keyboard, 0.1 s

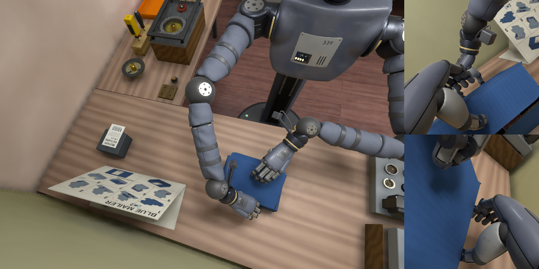R 75 864 65, 1 100 -1, 91 -1 -42, 59, tips 15 9 124, 21 84 125, 4 84 125, -13 84 121, -28 87 109. L 128 768 182, -43 89 -16, 54 40 75, 62, tips 16 -7 124, 21 -84 126, 4 -84 125, -13 -85 121, -28 -86 109. Base. Camera 929, -10 91 39, 99 11 0

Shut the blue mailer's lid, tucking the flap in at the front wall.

L> a2 f5 s5 x2
